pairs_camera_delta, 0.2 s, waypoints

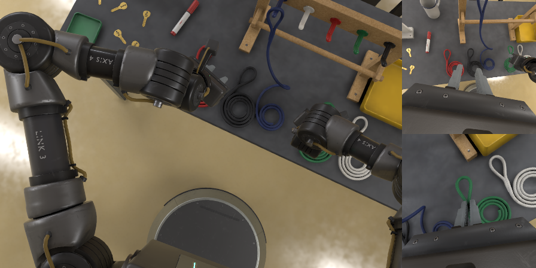R 341 -35 1162, 36 -24 90, 69 71 -9, 7. L 37 -139 942, 36 -26 89, 73 68 -10, 30. Camera 2081, -1 -13 -99

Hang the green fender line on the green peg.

R: position x=-5 y=+2 z=-51 rotation rx=+0.0 ry=+0.3 rz=-1.9 grip=-7 | L: position x=-1 y=+0 z=+0
